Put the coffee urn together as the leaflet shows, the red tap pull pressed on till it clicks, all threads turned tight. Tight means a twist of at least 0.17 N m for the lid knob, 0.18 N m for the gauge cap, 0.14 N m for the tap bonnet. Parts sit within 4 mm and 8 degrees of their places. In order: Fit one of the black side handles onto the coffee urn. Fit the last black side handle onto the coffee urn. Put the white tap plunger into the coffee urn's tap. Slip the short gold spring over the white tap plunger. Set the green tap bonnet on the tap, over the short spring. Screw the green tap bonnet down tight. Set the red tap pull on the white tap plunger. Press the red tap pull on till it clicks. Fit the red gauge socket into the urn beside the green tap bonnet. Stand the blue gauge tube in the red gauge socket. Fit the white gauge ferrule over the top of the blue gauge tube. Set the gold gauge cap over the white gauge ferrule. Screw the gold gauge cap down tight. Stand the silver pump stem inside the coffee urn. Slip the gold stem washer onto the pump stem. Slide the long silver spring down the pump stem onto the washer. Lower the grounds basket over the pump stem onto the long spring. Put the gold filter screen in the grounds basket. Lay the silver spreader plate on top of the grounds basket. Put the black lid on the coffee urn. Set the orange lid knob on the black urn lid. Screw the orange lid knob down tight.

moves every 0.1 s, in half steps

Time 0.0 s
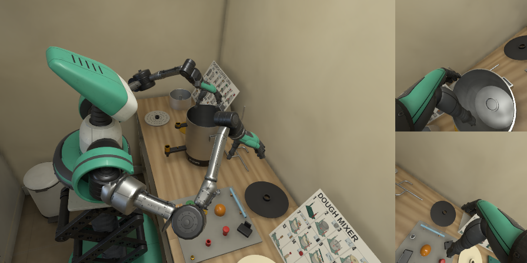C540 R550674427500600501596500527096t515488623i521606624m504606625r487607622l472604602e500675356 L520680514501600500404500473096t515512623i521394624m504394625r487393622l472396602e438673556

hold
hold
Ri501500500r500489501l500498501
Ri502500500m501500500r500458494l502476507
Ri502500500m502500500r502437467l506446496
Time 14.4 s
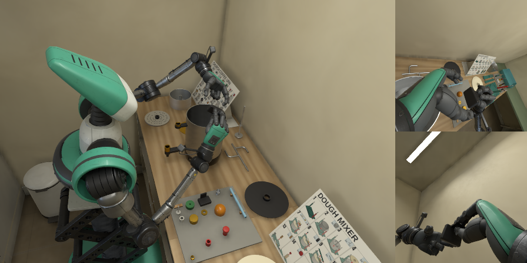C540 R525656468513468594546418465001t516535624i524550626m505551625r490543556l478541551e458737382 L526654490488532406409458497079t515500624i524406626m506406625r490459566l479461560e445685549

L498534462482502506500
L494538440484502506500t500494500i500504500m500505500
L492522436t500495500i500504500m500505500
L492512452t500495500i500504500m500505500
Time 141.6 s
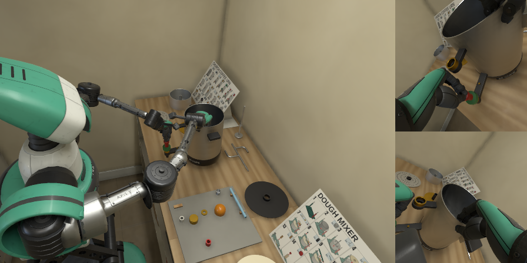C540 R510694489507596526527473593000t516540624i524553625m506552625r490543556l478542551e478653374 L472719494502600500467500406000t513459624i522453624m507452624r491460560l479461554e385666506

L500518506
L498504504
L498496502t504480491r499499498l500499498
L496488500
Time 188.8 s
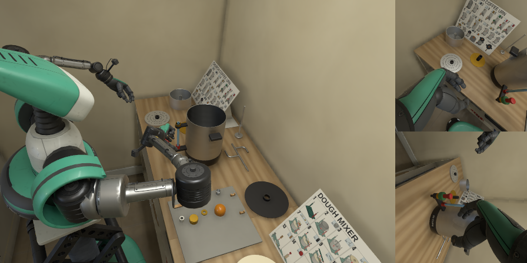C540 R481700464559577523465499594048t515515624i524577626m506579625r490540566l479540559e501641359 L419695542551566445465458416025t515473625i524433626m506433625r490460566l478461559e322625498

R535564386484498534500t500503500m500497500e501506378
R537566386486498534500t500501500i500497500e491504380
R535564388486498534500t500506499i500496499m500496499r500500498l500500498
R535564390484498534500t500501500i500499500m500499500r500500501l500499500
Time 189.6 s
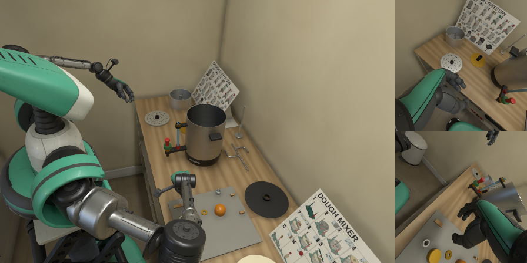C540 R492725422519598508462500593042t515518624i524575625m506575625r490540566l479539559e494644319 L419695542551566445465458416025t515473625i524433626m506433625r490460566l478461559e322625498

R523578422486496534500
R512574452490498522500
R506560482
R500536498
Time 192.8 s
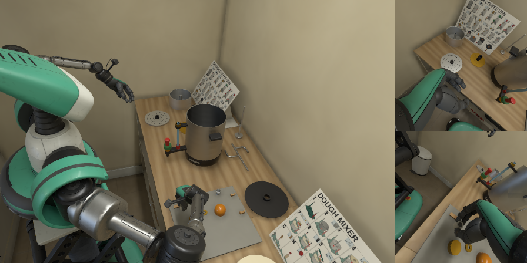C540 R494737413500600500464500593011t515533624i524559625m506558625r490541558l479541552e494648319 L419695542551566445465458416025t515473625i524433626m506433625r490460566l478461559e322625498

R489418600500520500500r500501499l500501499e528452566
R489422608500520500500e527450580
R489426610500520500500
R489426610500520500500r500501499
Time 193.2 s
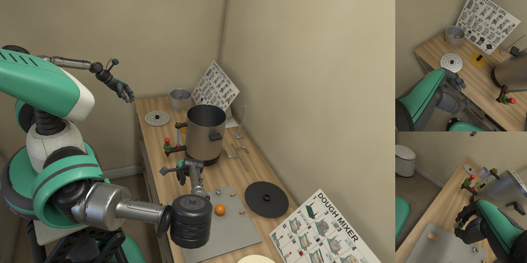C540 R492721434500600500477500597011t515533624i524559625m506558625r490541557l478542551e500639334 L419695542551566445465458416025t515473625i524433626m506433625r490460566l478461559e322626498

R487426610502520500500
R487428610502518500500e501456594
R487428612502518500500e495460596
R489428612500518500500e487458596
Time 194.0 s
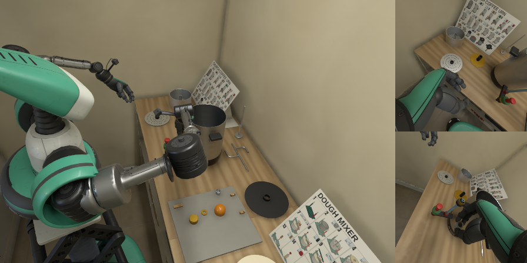C540 R487693478499600500502500600011t515533624i524559625m506558625r490542556l478542551e496624372 L419695542551566445465458416025t515473625i524433626m506433625r490460566l478461559e322625498

R487440612502522500500
R489458608502524500500
R491488586502520498500
R496524546e472510550
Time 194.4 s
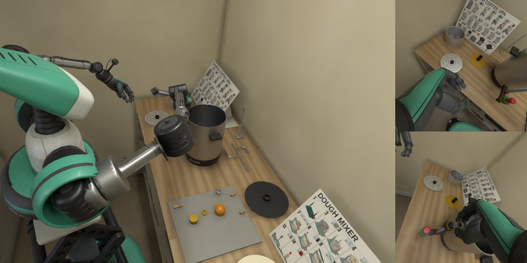C540 R485685501499600501517500598011t515533624i524559625m506558625r490542556l478542551e487624391 L419695542551566445465458416025t515473625i524433626m506433625r490460566l478461559e322625498

R500536514502504498500
R504524498
hold
R502500498
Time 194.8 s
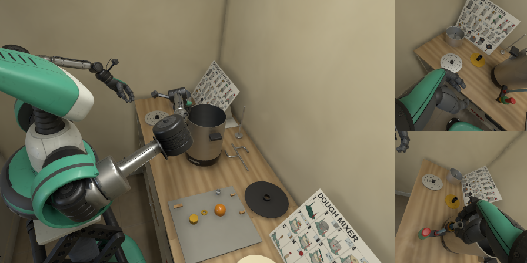C540 R485689501499600502518499598011t515533624i524559625m506558625r490542556l478542551e485625393 L419695542551566445465458416025t515473625i524433626m506433625r490460566l478461559e322625498

Rt500511497r500501500
hold
R498506502504500498500
R496512502508500498500
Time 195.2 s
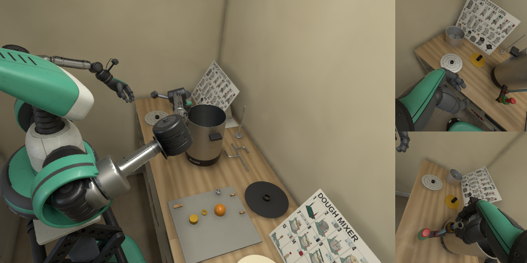C540 R485690501500600503518497598011t514532624i524559625m506558625r490543556l478542551e485625393 L419695542551566445465458416025t515473625i524433626m506433625r490460566l478461559e322625498

R496512500
R498508500
R498506500
R498506500
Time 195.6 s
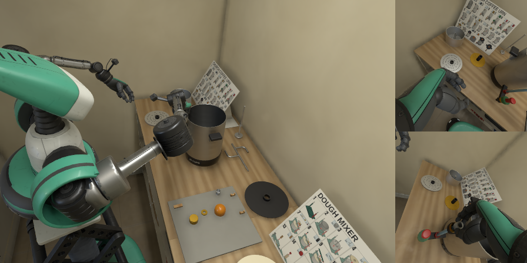C540 R484691502500600505518495598011t514532624i524559625m506558625r490543556l478542551e486625393 L419695542551566445465458416025t515473625i524433626m506433625r490460566l478461559e322625498

R500506500
R500506500
R500506500
hold
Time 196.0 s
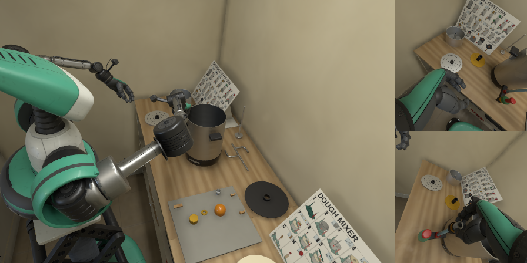C540 R484693502500600505518495598011t514532624i524559625m506558625r490543556l478542551e486626393 L419695542551566445465458416025t515473625i524433626m506433625r490460566l478461559e322625498

R500504500
R500506500
R500508498
R500508498
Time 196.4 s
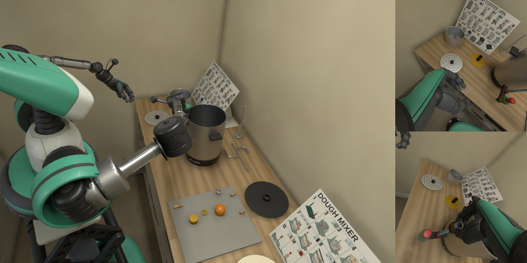C540 R484694502500600505518495598011t514532624i524558625m506558625r490543556l478542551e486626393 L419695542551566445465458416025t515473625i524433626m506433625r490460566l478461559e322625498

R500508500
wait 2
R500502500t502512497
R500498500
R500494500
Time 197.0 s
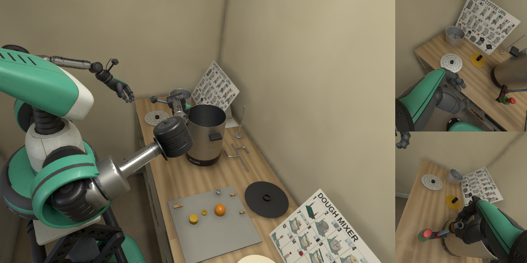C540 R484694502500600505518495598011t514532624i524558625m506558625r490543556l478542551e486626393 L419695542551566445465458416025t515473625i524433626m506433625r490460566l478461559e322625498

R500492500
hold
hold
hold
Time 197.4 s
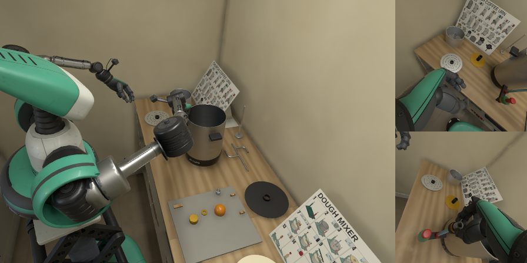C540 R484693502500600505518495598011t515532624i524558625m506558625r490543556l478542551e486626393 L419695542551566445465458416025t515473625i524433626m506433625r490460566l478461559e322625498

hold
hold
R502498500496500500500
R502496500492500500500
R500498500
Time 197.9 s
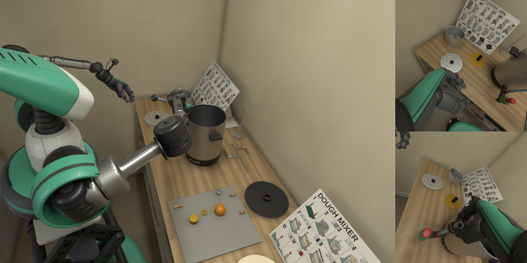C540 R485693502500600502518498598011t515532624i524558625m506558625r490543556l478542551e486626394 L419695542551566445465458416025t515473625i524433626m506433625r490460566l478461559e322625498

R500502500
R498506500
R498506500
R500508500
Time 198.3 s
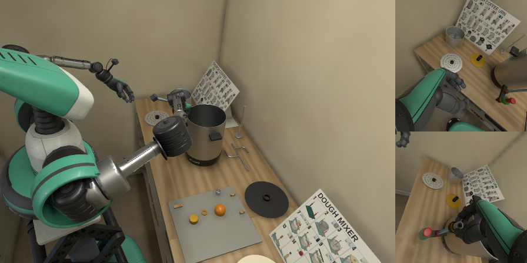C540 R484693502500600501518499598011t515532624i524558625m506558625r490543556l478542551e485627394 L419695542551566445465458416025t515473625i524433626m506433625r490460566l478461559e322625498

R500508500
hold
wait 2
R500502500
R500498500
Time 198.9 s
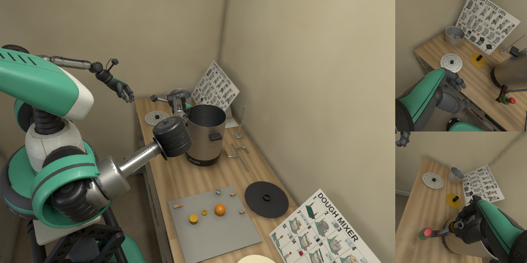C540 R484694502500600502518498598011t515532624i524558625m506558625r490543556l478542551e485627395 L419695542551566445465458416025t515473625i524433626m506433625r490460566l478461559e322625498

R500494500
R500492500
R500492500
hold
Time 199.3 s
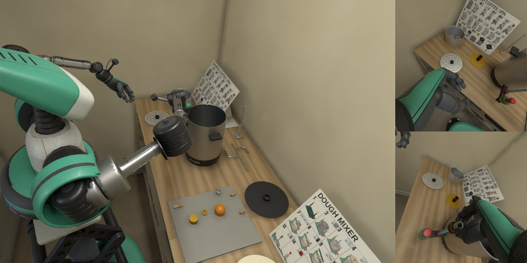C540 R484693502500600501518499598011t515532624i524558625m506558625r490543556l478542551e485627394 L419695542551566445465458416025t515473625i524433626m506433625r490460566l478461559e322625498

hold
hold
hold
R500498500500480502500
R500498498500464502500
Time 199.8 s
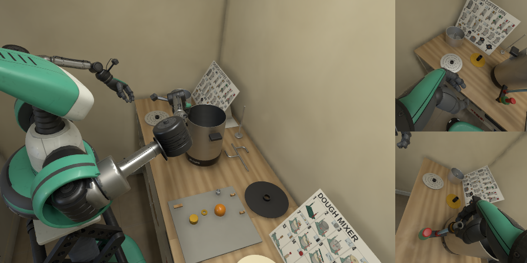C540 R484692502500600501514499599011t515532624i524558625m506558625r490543556l478542551e486628394 L419695542551566445465458416025t515473625i524433626m506433625r490460566l478461559e322625498

R502502498500470500500
R500502500500484500500
R498504500500486500500e500510506
R498506500500478500500
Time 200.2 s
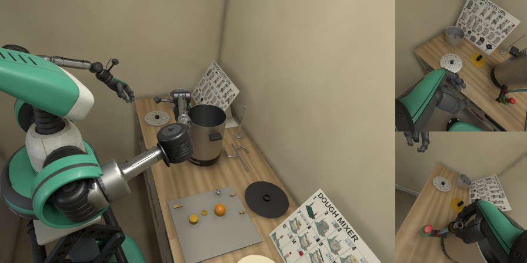C540 R484693502499600501498499600011t515532624i524558625m506558625r490543556l478542551e487633394 L419695542551566445465458416025t515473625i524433626m506433625r490460566l478461559e322625498

R498508500500476500500
R500508500500478502500
R500506498
R500502500500496500500
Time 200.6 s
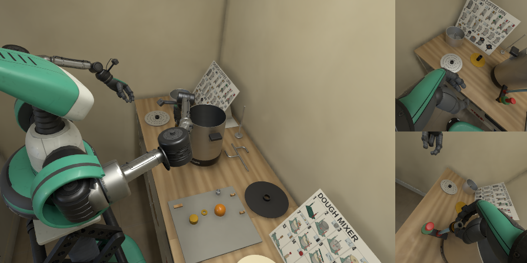C540 R484694502499600501484499599011t515532624i524558625m506558625r490543556l478542551e487637394 L419695542551566445465458416025t515473625i524433626m506433625r490460566l478461559e322625498

Rt500513496m500496498
hold
hold
R500504500t500506498i499497499m500498499 L512504482504508498500t500504500i500495500m500495500
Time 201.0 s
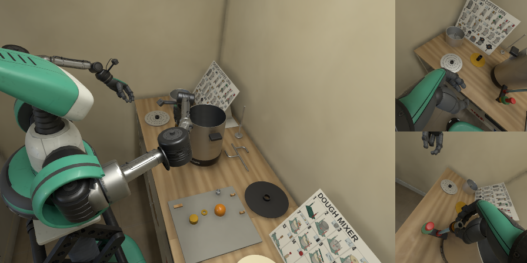C540 R484694502499600501484499599011t515532624i524558625m506558625r490543556l478542551e487637394 L419695542551566445465458416025t515473625i524433626m506433625r490460566l478461559e322625498

Rt501500500i500499500m500499500 L528512462508518496500t500510500i500490500m500490500
Rt500499500i500501500m500501500 L546520436512530494500t500515500i500485500m500485500
Rt500499500i500502500m500502500 L557524420516536492500t500513500i500488500m500488500
R500502498t500498500i500503500m500503500 L567528406518544492500
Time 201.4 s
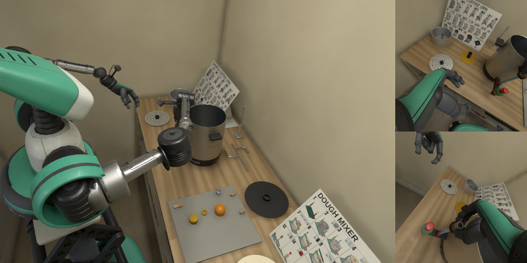C540 R484694502499600501484499599014t515530625i524560625m506558625r490543556l478542551e487637394 L425698533545568442452464420049t515485625i524421626m506420626r490460566l478461559e323628500

R500496498t500498500i500503500m500504501 L571530398520546492500
R500476498t500494500i500507500m500511501r500499502l500498502 L575530394522548490500
R500454494498500502500t500496500i500507500m500511501r500498506l501497503 L575528394522548490500
R500438466494506510500i500505500m500506500r500499505l500498505 L573530394520548490500
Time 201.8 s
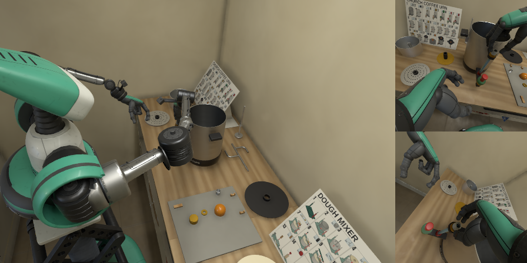C540 R484690501499600501484499599027t515525625i524567625m506568625r490541559l478540553e488636394 L440705510529575440424480438059t515490625i524417626m506416625r490460566l478461559e329636506

R502436432490510518500m500501500r500499503e530458444 L573530394520546490500
R505442402486514524500r500500502l500500503e539456420 L573530392520546490500
R503452384484516526500r500500502 L575528390520546490500
R503458374484516526500r500500502l501500502 L575526392522546490500
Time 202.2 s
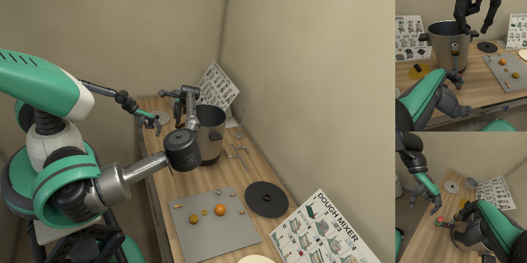C540 R484679484485599494492505600029t515525624i524569625m506569625r490541563l478539557e494628379 L454711488515582444407493465059t515491625i524417626m506416625r490460566l478461559e341652512

R501462372484514526500r500500502 L573528394522546490500
R501464372484514526500r500500502l500500502e523486388 L573528394520546490500e598582505
R499466372484514526500e515488388 L573528392520546490500e606574497
R501466372486514524500r500499501l500500501e507492386 L573528392520546490500e614568487
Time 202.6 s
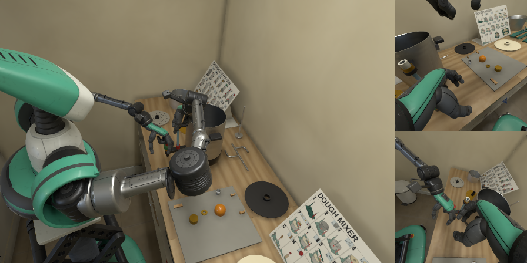C540 R483672459468594487500514599029t515525624i524569625m506569625r490541565l478539559e499625357 L468717467504588453400502496059t515491625i524417626m506416625r490460566l478461559e361669513

R499468370486514524500e499502388 L571530390520546490500e614562479
R501466370486514524500e491504388 L571528392520546490500
R501468370484512524500 L571530392520546490500
R501468370484512526500 L571530392522546488500
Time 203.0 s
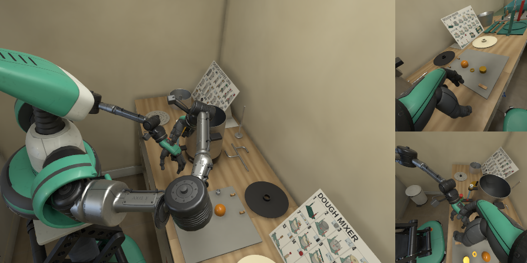C540 R483666436454587484506522597029t515525624i524569625m506569625r490540566l479539560e497626334 L480723448497593464403507525059t515491625i524417626m506416625r490460566l478461559e384680507

R499468372484512526500 L571530390522548488500
R499468378486512524500 L569530394522548488500
R499470388488512520500 L565530398520550490500
R499476408488510518500 L561530404522550490500
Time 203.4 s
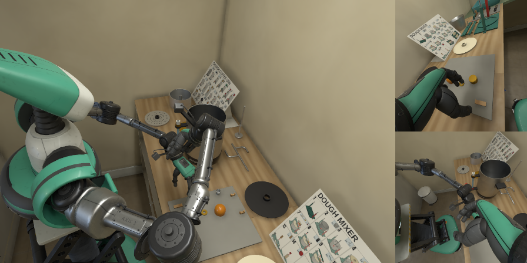C540 R482659409438576481511532594029t515525624i524569625m506569625r490540566l479539560e491631315 L495730425495598482420507560059t515491625i524417626m506416625r490460566l478461559e408683494

R498482432490506514500 L557532410522550488500
R500490464 L551542422520546488500
R500496488 L542550436516540490500
L524556458510526494500e536500438
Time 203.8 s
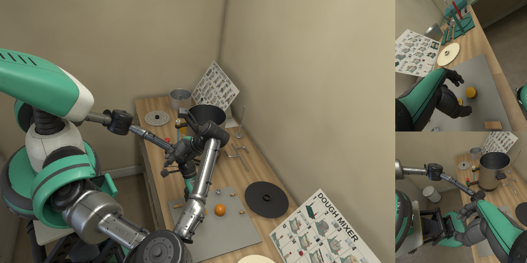C540 R481656400433571480512537592029t515525624i524569625m506569625r490540566l479539560e487633309 L506738409498600498444501583059t515491625i524417626m506416625r490460566l478461559e424682476

L510552482504512496500
L502534498
L498514500500500498500
hold
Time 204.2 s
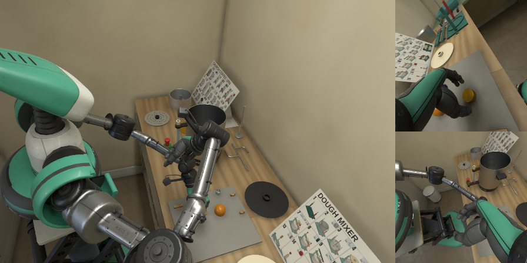C540 R481656400433571479511537592029t515525624i524569625m506569625r490540566l479539560e487633309 L507745407500600500449500586059t515491625i524417626m506416625r490460566l478461559e426683471

hold
hold
L496486518500498500500t500496500i500505500m500506500
L492472536500496500500t500490500i500511500m500511500
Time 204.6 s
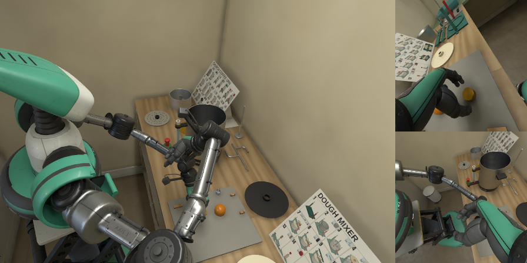C540 R481656400433571479511537592029t515525624i524569625m506569625r490540566l479539560e487633309 L507745407500600500449500586057t515490625i524418626m506418626r490460566l478461559e425683472

L488454562500494500500t500490500i500512500m500512500
L481444576500494500500t500491500i499506500m500505500
L479434590500492500500t500496500i499503500m500503500
L477428596500490502500t500498499i500502499m500502499
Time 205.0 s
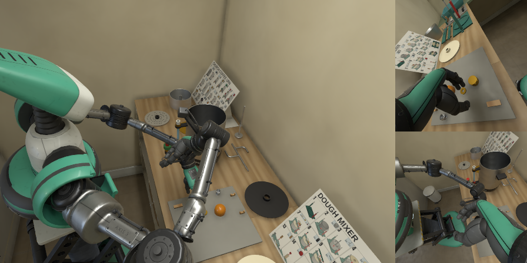C540 R481656400433571479511537592029t515525624i524569625m506569625r490540566l479539560e487633309 L503733424501600500444500583035t515479625i523429626m506428626r490460566l478461559e419680485

L475426598498490502500t500498500i500501500m500501500e458466572
L475424600500492502500t500499500
L475426600500492502500
L477424600500492502500
